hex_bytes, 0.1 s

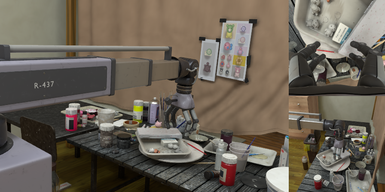R 157 354 1137, -3 100 6, -64 -6 76, 76, tips 19 -50 147, 18 42 144, -18 42 144, -18 -40 142. Camera 455, 1 20 98, 100 -5 0

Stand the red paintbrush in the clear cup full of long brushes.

7F97AB7FE80F81C71988D8008277E08007D17D88007D47D88008297ED
